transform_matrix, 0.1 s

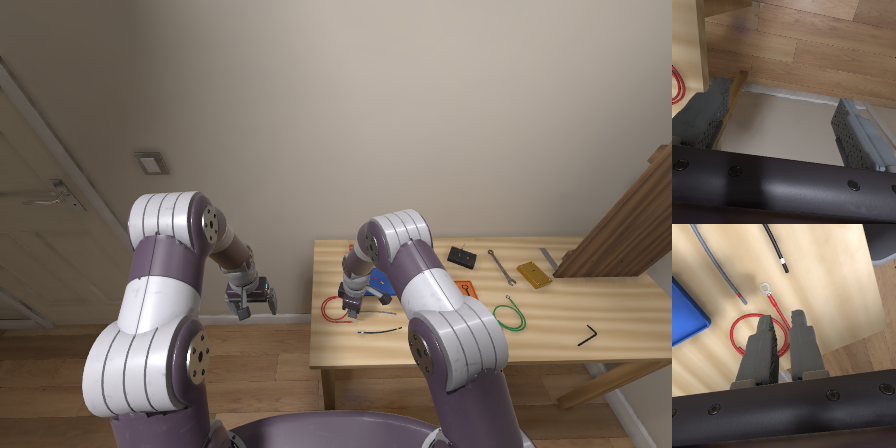R 463 -60 115, -1 0 -100, -95 30 1, 16. L 435 220 184, 0 0 -100, 0 100 0, 94. Base. Camera 26 0 911, 72 -1 -70, -1 -100 0
right matrix: -0.303 -0.953 -0.011 0.463 -0.953 0.303 -0.001 -0.060 0.004 0.010 -1.000 0.115; gripper: 0.016
left matrix: -1.000 0.000 -0.001 0.435 0.000 1.000 0.000 0.220 0.001 0.000 -1.000 0.184; gripper: 0.094
base: 0.000 0.000 0.000

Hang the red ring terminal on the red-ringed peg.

right matrix: -0.150 -0.989 -0.003 0.472 -0.989 0.151 -0.003 -0.055 0.003 0.003 -1.000 0.093
left matrix: -1.000 0.000 -0.001 0.435 0.000 1.000 0.000 0.219 0.001 0.000 -1.000 0.184
